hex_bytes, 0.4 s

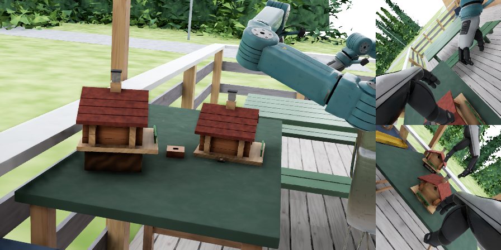R 497 275 1511, 0 100 1, -100 0 6, 61, tips 15 9 125, 21 85 126, 4 84 125. L 308 193 1465, -1 100 1, -22 0 -98, 74, tips 15 -2 124, 22 -92 126, 4 -91 126. Base. Camera 497, 2 27 96, 100 -8 0

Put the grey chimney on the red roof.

done
